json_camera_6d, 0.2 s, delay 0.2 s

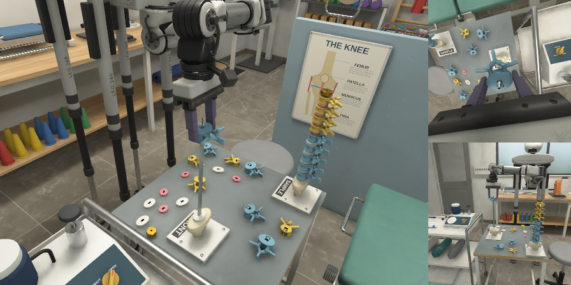R -25 -27 636, 4 87 50, -56 43 -71, 53. Base. Camera 1407, 5 -83 -56
{"arm": {"position": [-0.025, -0.027, 0.636], "rotation": [0.826, 0.249, -0.506, -0.563, 0.430, -0.706], "gripper": 0.053}, "base": [0.000, 0.000, 0.000]}

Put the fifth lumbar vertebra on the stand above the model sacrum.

{"arm": {"position": [-0.026, -0.019, 0.641], "rotation": [0.776, -0.014, -0.630, -0.564, 0.432, -0.704], "gripper": 0.049}, "base": [0.000, 0.000, 0.000]}
